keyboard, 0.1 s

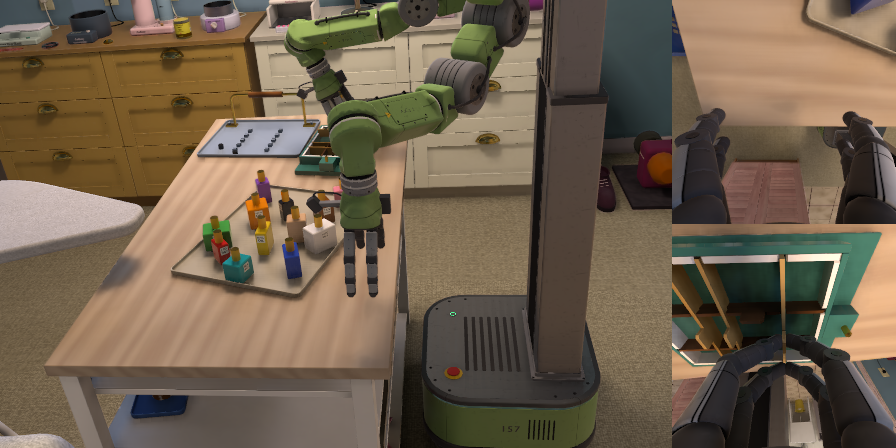R -32 700 1773, 40 91 -8, 24 -2 97, 0, tips 18 -6 146, 18 7 146, -18 6 145, -18 -4 145. L -11 673 1033, 0 100 0, 14 0 99, 126, tips 18 74 147, 18 -74 147, -18 -74 147, -18 74 147. Base. Camera 768, -5 49 87, 100 9 0

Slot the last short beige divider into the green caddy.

R> f4 k1
